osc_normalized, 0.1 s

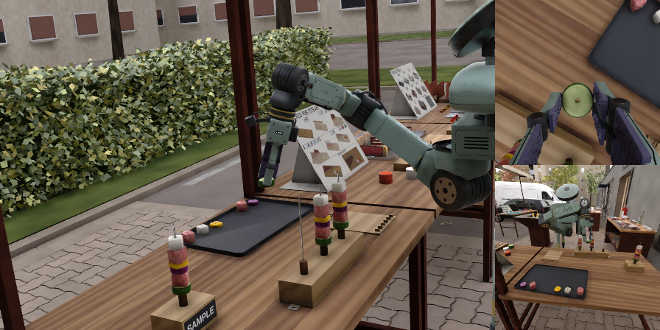R 636 245 1047, 26 14 -96, 49 -87 1, 36. Base. Camera -79 1475 1437, 52 -82 -24, -86 -51 -9

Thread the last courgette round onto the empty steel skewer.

[-0.107, 0.096, 0.058, 0.002, 0.001, 0.021, 0.55, 0.000, 0.000, 0.000]
